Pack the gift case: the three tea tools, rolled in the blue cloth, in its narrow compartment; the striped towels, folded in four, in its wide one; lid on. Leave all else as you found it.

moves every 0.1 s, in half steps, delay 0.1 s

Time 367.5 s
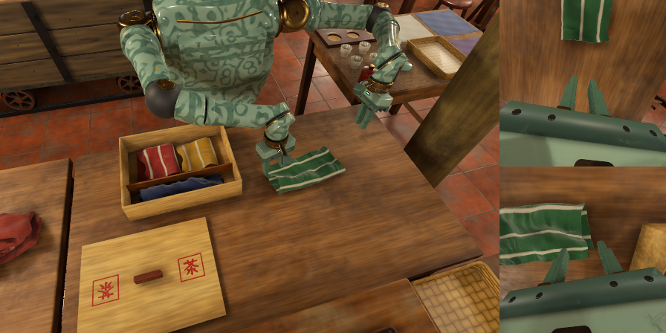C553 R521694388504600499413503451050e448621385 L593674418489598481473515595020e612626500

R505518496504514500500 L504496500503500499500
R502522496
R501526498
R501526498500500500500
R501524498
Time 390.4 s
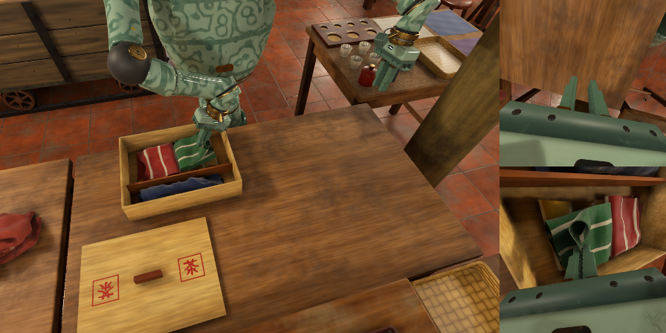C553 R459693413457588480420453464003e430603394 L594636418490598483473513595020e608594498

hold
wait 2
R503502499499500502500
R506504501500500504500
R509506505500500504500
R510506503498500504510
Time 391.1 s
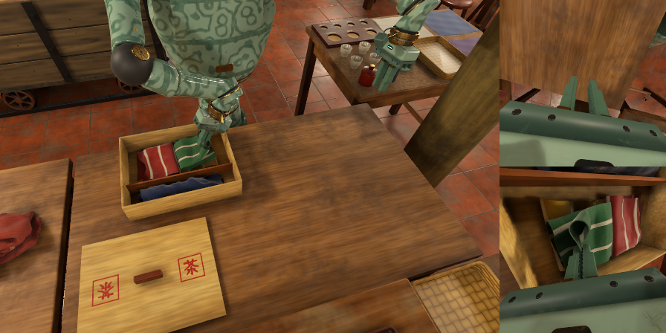C553 R460693413456587480420451464003e432604395 L594636418490598483473513595020e608594498

R505502503499500502507
R502500501500500500514
R500498500
R502498501
R507496504
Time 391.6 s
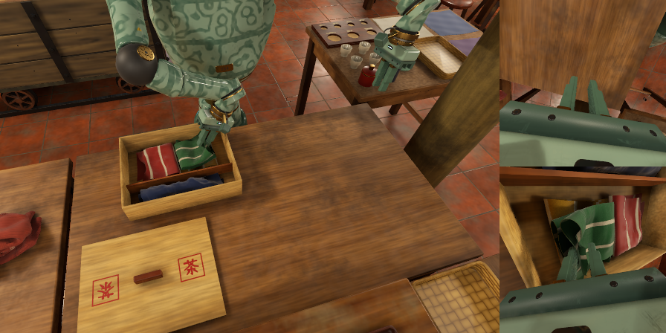C553 R461694414455587480421450464020e434605395 L594636418490598483473513595020e608594498

R512496506501500498500
R515496505
R515498505502500496500
R514498507
R512496506502498496500
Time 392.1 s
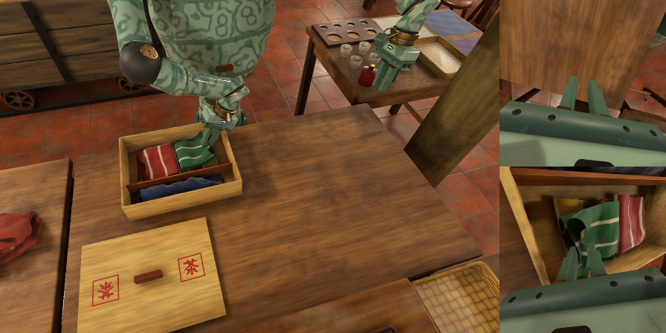C553 R465693415456588481420452464020e436604396 L594636418490598483473513595020e608594498

R515488505502498492500
R515480505504500488500
R514478507506500488500
R512476504506500488500
R508470497505500485500
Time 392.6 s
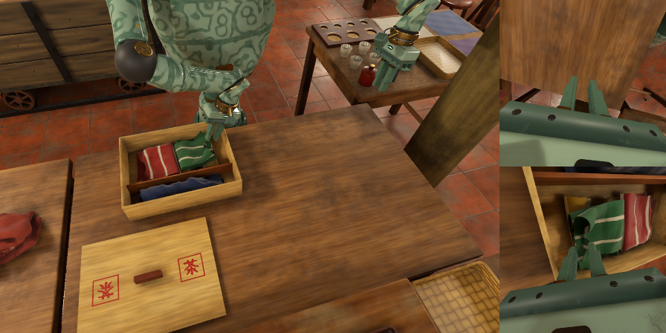C553 R469689417464592484416461461020e434602395 L594636418490598483473513595020e608594498

R503466495505500485500
R499462493508500484500e454482485
R497460492508500484500e446484486
R498460490508500484500
R500462491507500486500
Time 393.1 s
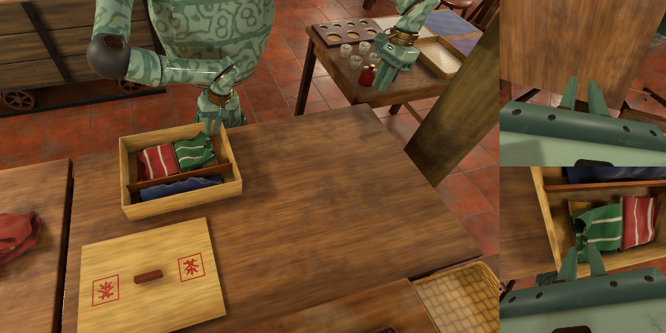C553 R469679414479597490412477459020e423597391 L594636418490598483473513595020e608595498

R500478496505500491500
hold
hold
hold
hold
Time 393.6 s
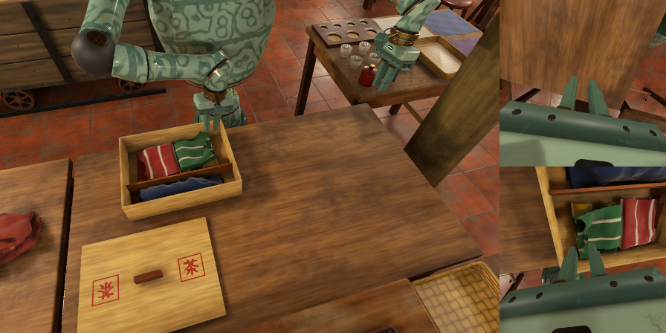C553 R470675413485599493410483459020e416594390 L594636418490598483473513595020e608595498

R499500502
R499502502
hold
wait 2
R490482475497502496507
R483464451496504494514
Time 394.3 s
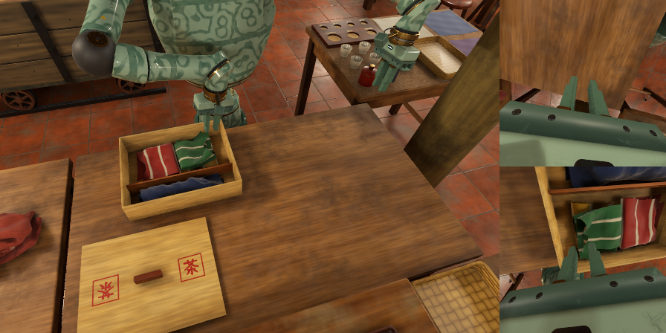C553 R470675414484599493410483459020e416595390 L594636418490598483473513595020e608595498

R478460442496506494500
R479460440497506492506
R480462443497504492500
R479462440495504493507
R474472428494504495500
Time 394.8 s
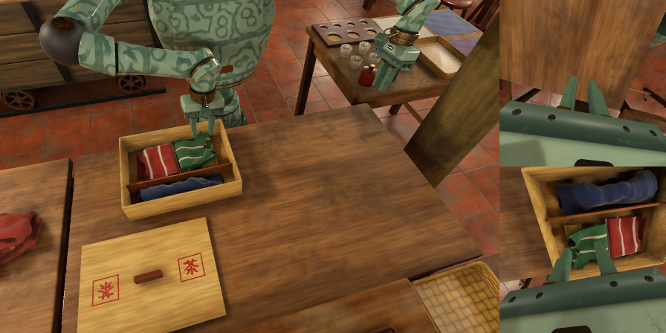C553 R464665398491599491408488463040e402587390 L594636418490598483473513595020e608595498

R468482418496504495507
R465486415496504495500
R466486413494504495507
R464486412494502495500
R463486414494502495507
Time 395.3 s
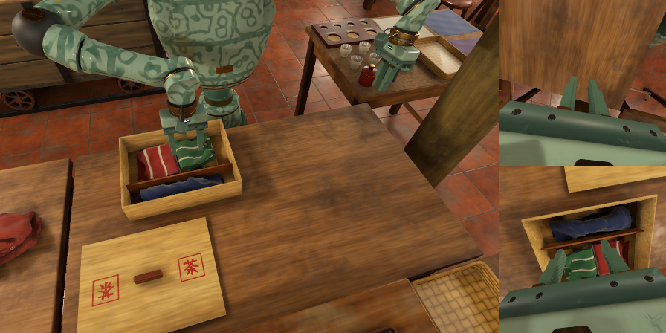C553 R456660376496599486406492467061e390585393 L594636418490598483473513595020e608595498

R463488414494504495500
R465488415494504495507
R466486413493502496500
R466484413494502495507
R465486415494504495500
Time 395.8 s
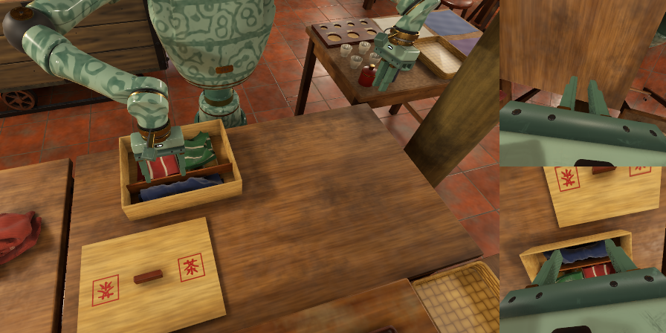C553 R447656351500598482405495470075e384586395 L594636418490598483473514595020e608595498

R465486415494504495507
R468486414494504495500
R468486414493504496506
R467486416493502496500
R470486422496502495500
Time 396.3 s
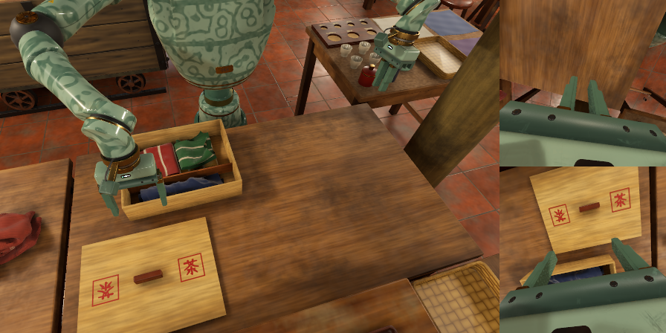C553 R437653327504597477404498474095e388588394 L594636418490598483473514595020e608595498

R482492452496502498500
R497496485
hold
R502498501498500499500
hold
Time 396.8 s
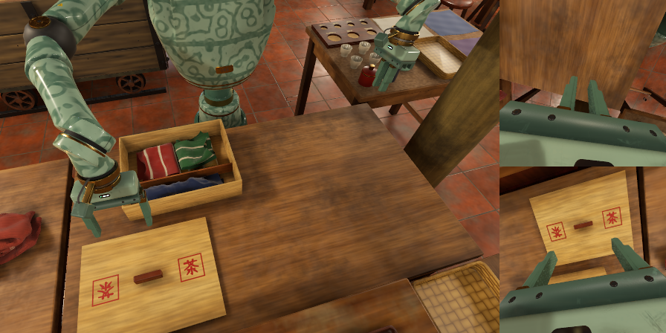C553 R433651316506597475403499475095e394589392 L594636418490598483473513595020e608595498

hold
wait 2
R502498501
R502496501
hold
hold
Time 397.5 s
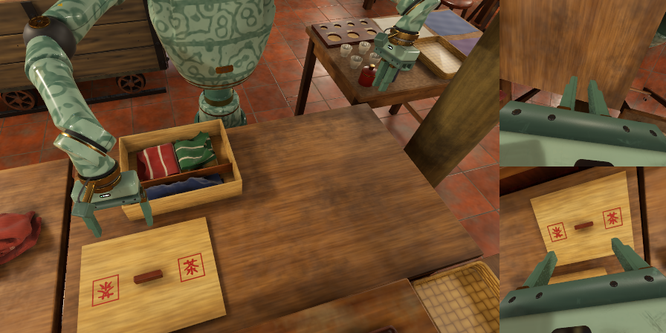C553 R433651315506597475403500475095e394589392 L594636418490598483473513595020e608595498

hold
R500504500 L499502502
R500514500e500524500 L500512500e502508501
R500526500e496546498 L500526500e503520499
R500540500e495558497 L500538500e503532499
R500548500502500501500e495560497 L500546500e503536499
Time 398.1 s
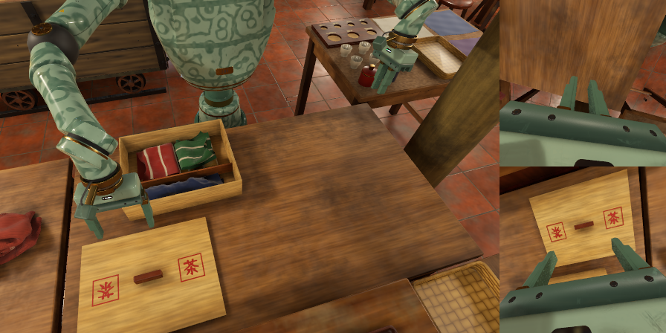C553 R433654315506597475403500475095e394594392 L594639418490598483473513595020e609597498

R499554502e496564495 L500552500e504538500
R499548502e493560496 L502546501e503538499
R500542500e491552495 L500538500501500498500e503536499
R500538500e491550495 L499536502e504534497
R500542500e491554495 L499544502e504536500
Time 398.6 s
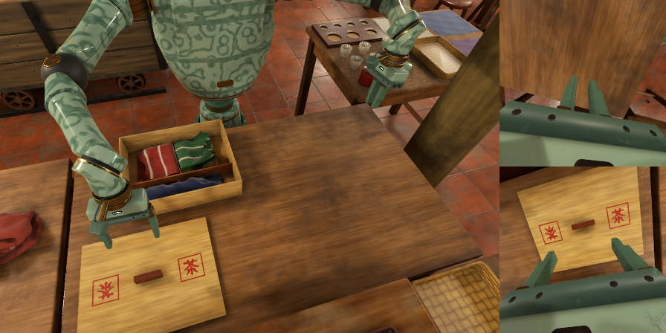C553 R433668315506597475403500475095e392610391 L594652418490598484473513595020e610608498

R500542500e491552495 L500542500e504536500
R499542502e491552495 L500542500e504536500
R499538502e491550495 L499538502e504534502
R499538502e492550494 L499538502e504532502
R500536500e492550494 L500538500e504530502
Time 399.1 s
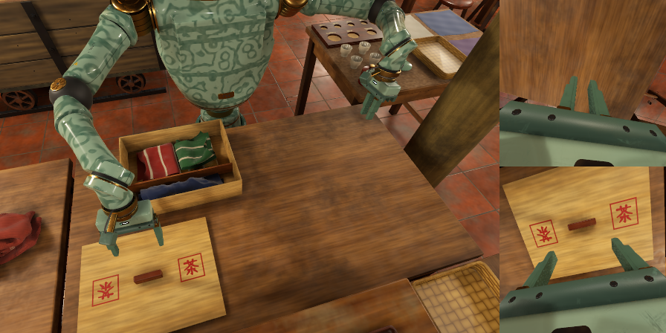C553 R433680315506597475403499475095e390625389 L594664418491598484473513595020e611618498

R500538500e491550495 L502536501e504530502
R502532501e489548495 L501532503e504528502
R501520503e489542495 L499522502e504526502
R499506502498500499500e492526498 L499508502e501514503
L499500502499500502500e500504504
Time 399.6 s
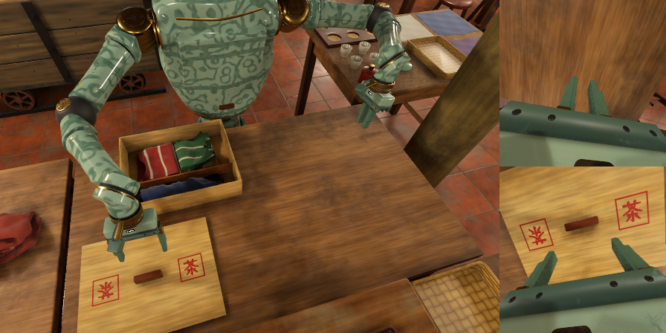C553 R433689315506597475403499475095e387638388 L594674418491598484473513595020e612626498

hold
L499502502500500500500
hold
hold
R502506492
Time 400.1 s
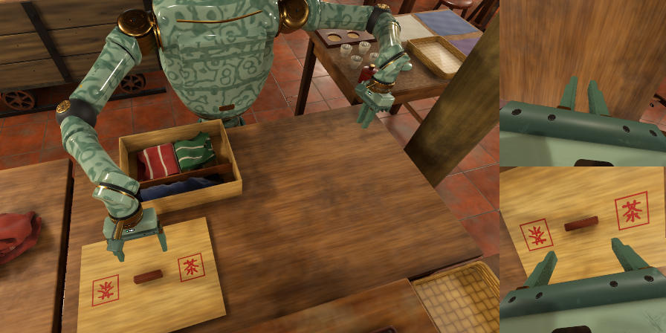C553 R433688315506596474403500475095e387639388 L594674418490598483473514595020e612626498

R503514481
R504520475 L500500500
R505520473502498501500
R503518472
R502518474
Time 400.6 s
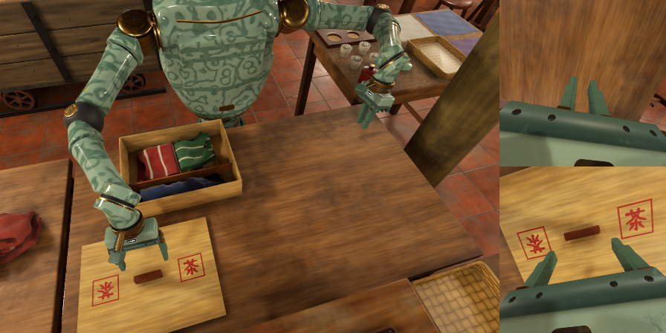C553 R434692310506597475403500474095e393640386 L594673418490598483473514595020e612626498

R502520483
R503520490
R501522494
R500522496
R500522496
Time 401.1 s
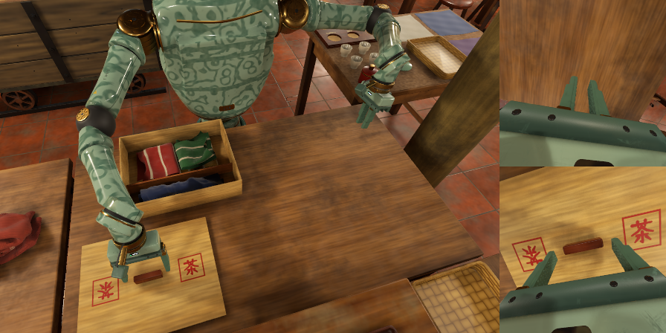C553 R435698306506597476403500474095e400641384 L594673418490598483473514595020e612626498

R502520496
R501512498
R500504500
hold
R500500500500500500485
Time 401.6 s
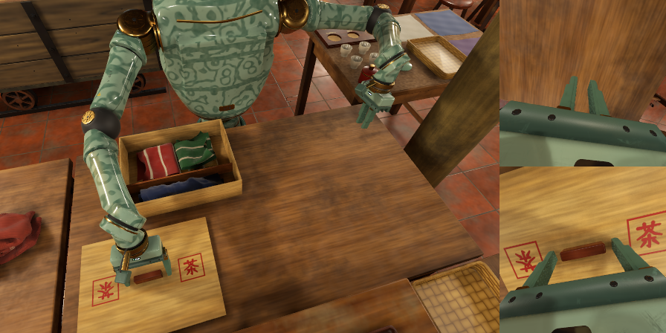C553 R435703305506597475403500474095e403643384 L594674418490598483473514595020e612626498

hold
R500498500
hold
R499498502500500500485
hold
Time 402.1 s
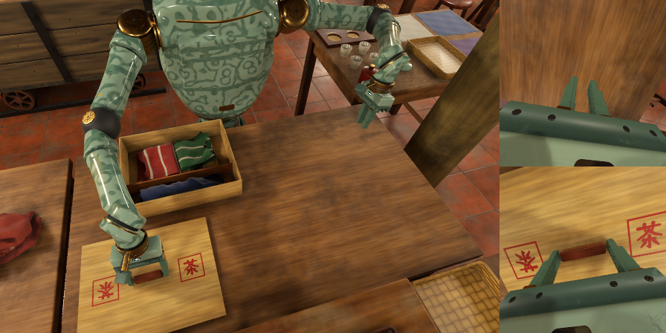C553 R435703304506597475403500474069e403643384 L594674418490598483473514595020e612626498

hold
R500498500500500500490
R500498500500500500490
R500498500500500500490
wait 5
R499494502
R498490504
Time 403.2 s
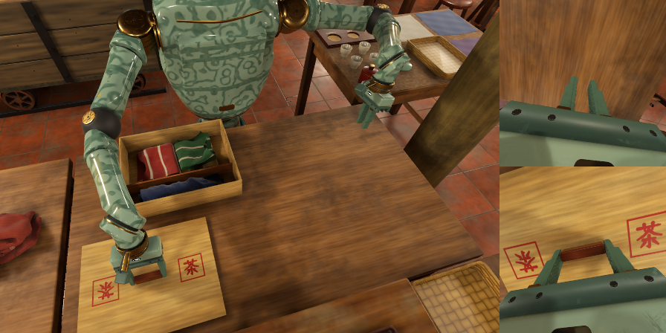C553 R435703304506597476403500474070e403643384 L594674418490598483473513595020e612626498

R498488504
R500488504
R499484511
R495478518
R494476521
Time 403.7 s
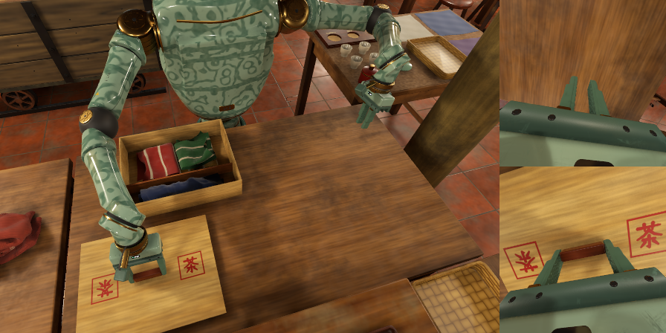C553 R435700306506597475403500474070e400642384 L594674418490598483473513595020e612626498

R494478520
R496488512
hold
hold
hold
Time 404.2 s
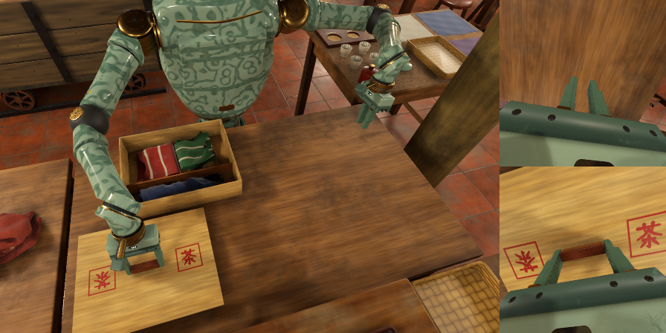C553 R434697309506597476403500474070e395642386 L594674418490598483473513595020e612626498

R501494503 L499498502
R501486503498500499500e499494502 L499488502e499492502
R499470502e505484507 L501474503498500499500e498482504
R499456502e513472509 L500460504e496474503
R501446503e516464508 L498450504e496470500
R499446502e516462508 L499450502e496470498
